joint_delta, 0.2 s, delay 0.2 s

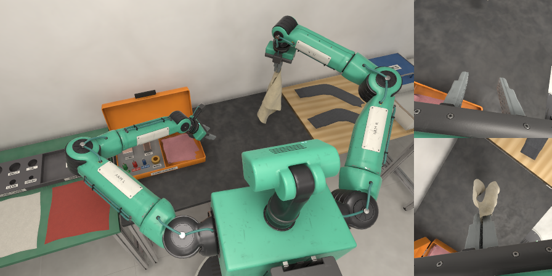R joints 121 30 -107 73 -77 95 -102, 707 -235 403, 16 -13 -98, -61 -79 1, 2. L joints 103 46 -112 112 102 -33 -12, 580 83 184, 22 -63 -75, -95 -33 0, 46. Torso joints 620. Base. Camera -169 224 1142, 60 -10 -79, -17 -98 0

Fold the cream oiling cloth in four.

R491512506518493486454499 L512488496490507458493500 B500500500
